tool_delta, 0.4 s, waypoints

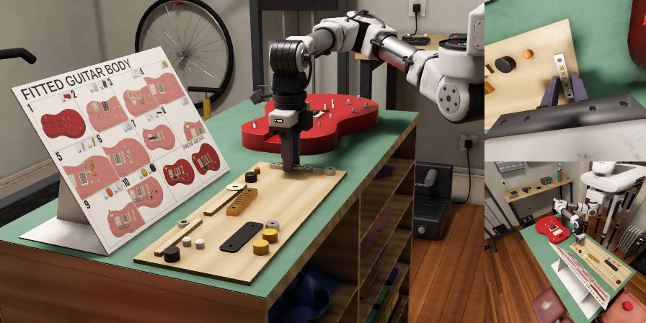R 82 432 1235, 0 100 0, 46 0 89, 25. Base. Camera 1335, -2 32 95, 100 5 0

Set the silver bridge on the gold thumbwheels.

R500500500500500500483 B500500500
